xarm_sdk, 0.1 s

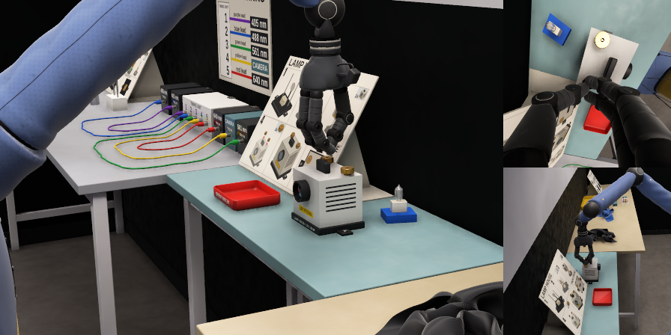R 795 94 150, 1 0 -100, -95 -31 -1, 0, tips 0 -8 176, 15 5 177, -15 5 177. Base. Camera 170 -1401 525, 29 92 -25, 95 -31 -3
arm.set_servo_cartesian([795.1, 94.4, 149.9, -179.3, -0.1, -71.7])
arm.set_gripper_position(0)
arm.move_thumb(0.0, -7.9, 175.6)
arm.move_index(15.2, 5.0, 177.3)
arm.move_middle(-15.2, 4.9, 177.0)
base.move(0.0, 0.0, 0.0)

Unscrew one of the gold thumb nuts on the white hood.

arm.set_servo_cartesian([795.5, 92.5, 149.7, -179.4, 0.2, -97.8])
arm.move_thumb(0.0, -7.7, 175.4)
arm.move_index(15.2, 4.9, 177.0)
arm.move_middle(-15.2, 4.9, 176.8)
